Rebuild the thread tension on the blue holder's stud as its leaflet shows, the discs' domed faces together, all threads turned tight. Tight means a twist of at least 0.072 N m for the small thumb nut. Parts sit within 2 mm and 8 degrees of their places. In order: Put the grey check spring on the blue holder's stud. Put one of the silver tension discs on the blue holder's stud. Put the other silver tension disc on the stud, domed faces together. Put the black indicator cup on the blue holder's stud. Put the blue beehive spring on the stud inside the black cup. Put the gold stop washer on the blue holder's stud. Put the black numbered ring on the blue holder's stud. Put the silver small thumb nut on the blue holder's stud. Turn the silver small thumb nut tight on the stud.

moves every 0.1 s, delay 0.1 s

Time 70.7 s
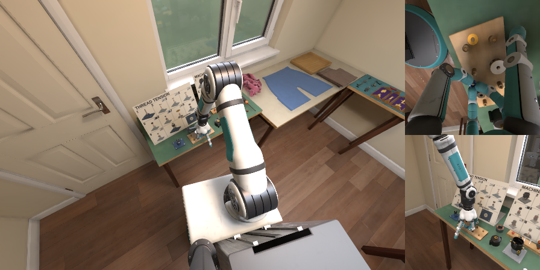C556 R499716391500600500559500581010t500488633i598468641m508510632r492511633l404469641e514567342

R475467492499462500500
R464477488499459500500
R458487486500458500500
R456493485500458500500
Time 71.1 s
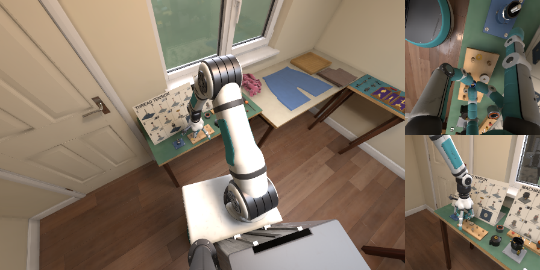C556 R486704388500600500507500600010t500488633i597468642m508510632r492511633l405469642e511558334

R455497485500458500500
R456499485499458501500
R457500485499459501500
R461501486500462501500
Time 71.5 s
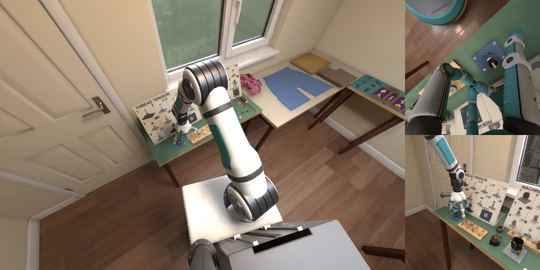C556 R467703382500600500447500585010t500488633i597468642m508510632r492511633l405469643e501559330

R474507491500474501500
R489512495500487500500
R498510499
R501504499500499501500
